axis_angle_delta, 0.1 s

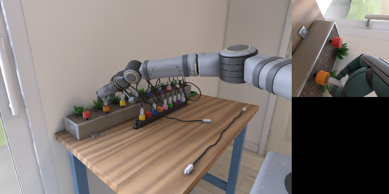R 743 -31 119, 59 -43 -68, 58 82 -1, 9, tips 11 26 104, 13 57 106, 6 38 54. Base. Camera 144 366 354, 65 -70 -30, -73 -68 -1

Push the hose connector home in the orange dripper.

position: 0.0 0.0 0.3; rotation: 0.89 -0.46 0.00 1.0; gripper: 0.9; thumb: 0.1 -0.3 0.1; index: 0.0 -0.2 0.0; middle: 0.0 -0.2 0.5
base: 0.0 0.0 0.0
